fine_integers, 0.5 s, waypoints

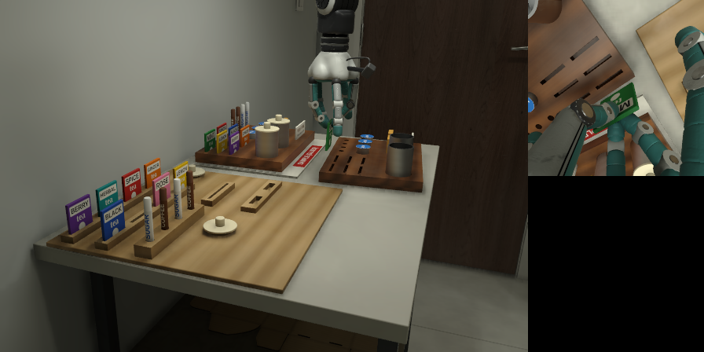R 533 -347 934, 0 1 -100, 100 9 0, 3, tips 0 -9 147, 89 -29 145, 7 8 147, -6 8 148, -89 -29 145. Base. Camera 292 701 1174, 33 -88 -33, -93 -36 1
53289,-34737,93384,-21175,-23072,-108,337,0,-885,14665,8887,-2881,14501,682,807,14719,-567,779,14751,-8906,-2900,14497,0,0,0

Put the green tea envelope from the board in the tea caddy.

52699,-35782,89496,-21212,-23096,-15,0,0,-180,14317,8878,-2877,14503,181,219,14286,97,86,14250,-8910,-2910,14490,0,1,0
